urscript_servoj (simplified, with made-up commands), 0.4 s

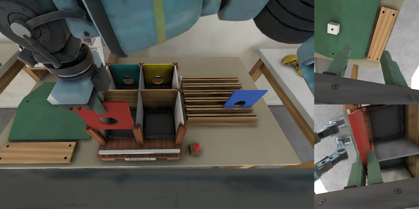R joints 139 -9 -95 88 -66 82 4, 358 140 1041, 0 1 -100, 100 1 0, 5. L joints 148 72 -102 107 -74 107 -53, 423 410 1103, -1 1 -100, -100 -2 1, 50. Torso joints 420. Base. Head 0 56. Camera 178 0 1316, 57 0 -82, 0 -100 0
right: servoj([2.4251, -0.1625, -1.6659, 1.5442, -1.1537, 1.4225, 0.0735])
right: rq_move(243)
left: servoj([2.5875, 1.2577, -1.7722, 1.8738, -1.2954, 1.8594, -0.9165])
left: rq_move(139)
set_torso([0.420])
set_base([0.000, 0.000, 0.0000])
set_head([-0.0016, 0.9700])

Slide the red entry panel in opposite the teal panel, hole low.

right: servoj([2.3446, -0.1858, -1.7803, 1.5905, -1.2387, 1.2987, 0.1129])
right: rq_move(254)
left: servoj([2.5912, 1.2580, -1.7698, 1.8740, -1.2938, 1.8627, -0.9158])
set_torso([0.419])
